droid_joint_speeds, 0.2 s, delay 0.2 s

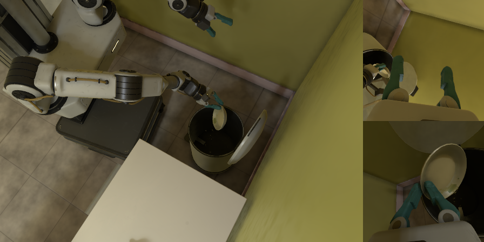R joints -17 99 37 64 33 -59 -31, 550 103 446, 84 -4 -53, -18 -96 -22, 3. L joints 27 22 14 133 6 -23 -100, 489 281 697, 72 17 -67, 65 15 74, 71. Torso joints 407. Camera 658 -389 1497, -20 33 -92, 93 35 -8

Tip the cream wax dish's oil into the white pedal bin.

[0.01, 0.01, 0.00, 0.01, -0.07, -0.03, 0.14, 1.00, 0.00, 0.00, 0.00, 0.00, 0.00, 0.00, 0.00, 0.01, 0.000]
